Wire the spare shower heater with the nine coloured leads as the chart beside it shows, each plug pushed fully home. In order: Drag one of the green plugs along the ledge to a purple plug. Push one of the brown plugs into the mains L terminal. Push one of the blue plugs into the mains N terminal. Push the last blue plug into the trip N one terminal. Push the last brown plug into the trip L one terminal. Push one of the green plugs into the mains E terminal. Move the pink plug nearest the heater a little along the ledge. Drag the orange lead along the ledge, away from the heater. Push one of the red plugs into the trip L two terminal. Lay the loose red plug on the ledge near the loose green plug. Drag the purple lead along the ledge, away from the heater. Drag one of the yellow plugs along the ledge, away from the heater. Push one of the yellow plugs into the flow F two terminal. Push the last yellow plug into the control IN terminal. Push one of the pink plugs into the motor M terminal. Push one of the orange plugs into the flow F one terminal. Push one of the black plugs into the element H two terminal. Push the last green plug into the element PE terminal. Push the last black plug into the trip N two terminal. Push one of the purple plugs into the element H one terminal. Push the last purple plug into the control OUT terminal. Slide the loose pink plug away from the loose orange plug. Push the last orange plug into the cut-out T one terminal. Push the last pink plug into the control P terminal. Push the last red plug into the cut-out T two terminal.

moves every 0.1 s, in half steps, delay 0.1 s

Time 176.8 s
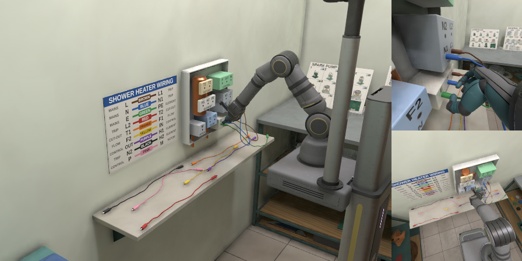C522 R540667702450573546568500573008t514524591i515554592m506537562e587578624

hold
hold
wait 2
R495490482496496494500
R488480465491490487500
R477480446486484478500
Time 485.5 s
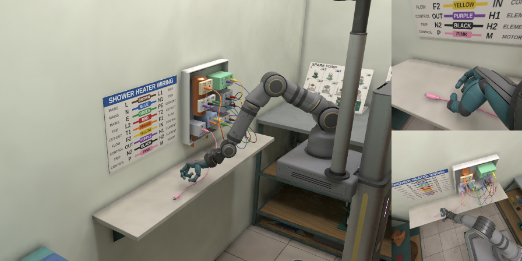C522 R493698605459573445419500559006t514526590i515553592m505536562e577600624

R492518498
hold
hold
hold
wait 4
R500498500
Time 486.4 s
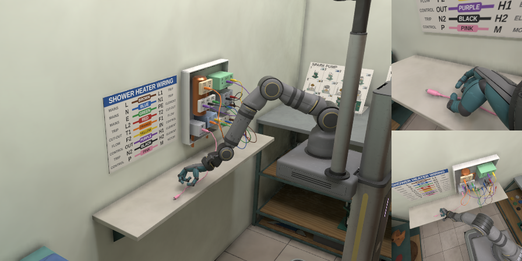C522 R492700605461573444418500557006t514526590i515553592m505536562e575603626

hold
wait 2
R492504489t500497500i499503500
R483510476500498500500t500496500
R471518459i499503500
R464522451
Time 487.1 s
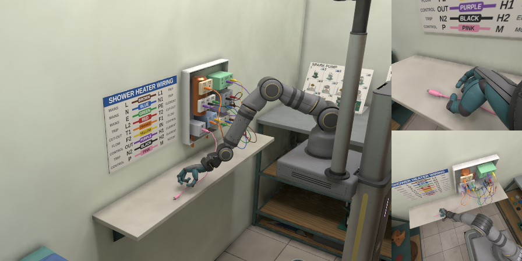C522 R490701602462573444417500556010t514523590i514556592m505536562e574605624

R464526451500498500500
R469528458
R478526471
R488524483
R495518493
